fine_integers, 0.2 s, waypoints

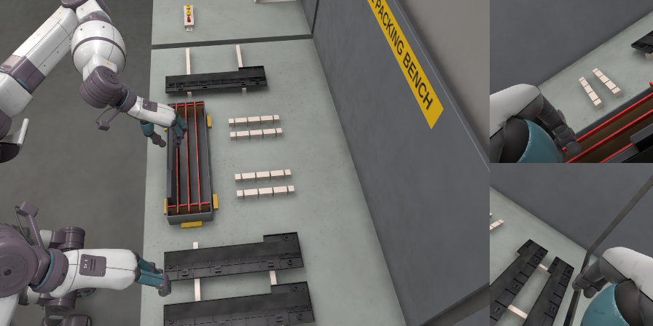R 559 -332 301, 0 0 -100, 100 0 0, 119, tips 21 -14 152, 30 130 154, 6 130 155. L 614 149 128, 10 -2 -99, -99 1 -10, 19, tips 21 -38 153, 30 -78 155, 6 -78 154. Base. Camera 759 -589 1048, 6 57 -82, 99 -11 0
55902,-33166,30059,22217,22208,-3,11900,2130,-1358,15191,2994,12958,15360,575,13025,15452,61357,14891,12777,-21689,21853,-1366,1922,2129,-3823,15310,3005,-7790,15474,584,-7781,15413,0,0,0

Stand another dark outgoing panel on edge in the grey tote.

55889,-33123,30088,22223,22206,-8,11900,2125,-1353,15192,2996,12954,15362,572,13023,15453,62226,16819,12762,-22803,21141,-823,3466,2125,-2942,15310,2997,-8608,15474,583,-8658,15412,2,4,0
